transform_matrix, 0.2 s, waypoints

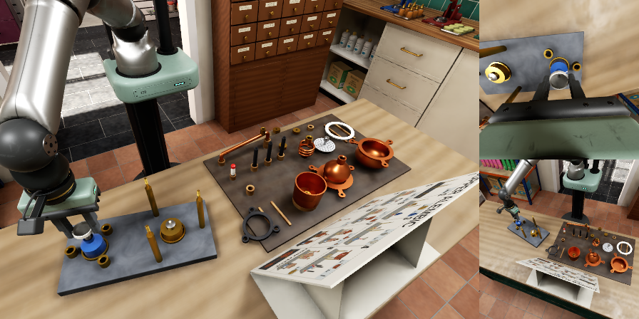R 647 -290 103, 0 0 -100, -26 -96 0, 37. Base. Camera 1053 -181 588, -61 39 -69, 51 86 4
matrix: 0.965 -0.263 0.000 0.647 -0.263 -0.965 0.000 -0.290 0.000 0.000 -1.000 0.103; gripper: 0.037
base: 0.000 0.000 0.000

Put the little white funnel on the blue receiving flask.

matrix: 0.965 -0.263 0.000 0.647 -0.263 -0.965 0.000 -0.290 0.000 0.000 -1.000 0.095; gripper: 0.027
